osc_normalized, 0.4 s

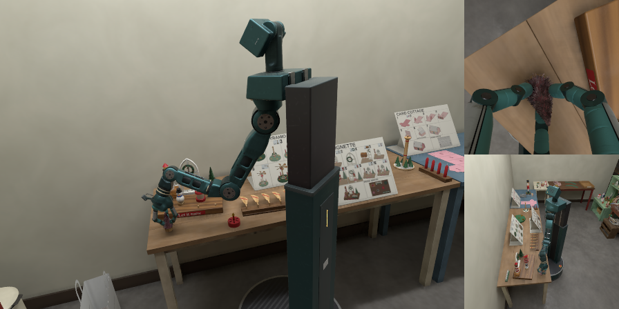R 470 282 63, 16 -12 -98, -13 -99 10, 25, tips 0 -23 152, 17 10 152, -18 10 152. Base. Camera -535 863 783, 64 -68 -36, -75 -65 -10

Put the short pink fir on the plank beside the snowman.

[0.300, -0.240, 0.307, 0.032, 0.001, -0.250, 0.87, 0.000, 0.000, 0.000, 0.000, 0.000, 0.000, 0.000, 0.000, 0.000, 0.000, 0.000, 0.000]
